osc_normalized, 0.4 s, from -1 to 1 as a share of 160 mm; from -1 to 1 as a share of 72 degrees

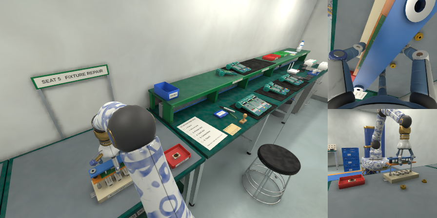R 523 25 114, -1 0 -100, 100 1 -1, 68, tips 0 -49 147, 33 20 146, -33 19 146. Base. Camera 13 99 723, 68 -49 -54, -58 -81 0

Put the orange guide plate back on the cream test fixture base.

[-0.002, -0.004, -0.020, 0.000, 0.000, 0.000, 0.26, 0.000, 0.000, 0.000, 0.000, 0.000, 0.000, 0.000, 0.000, 0.000, 0.000, 0.000, 0.000]
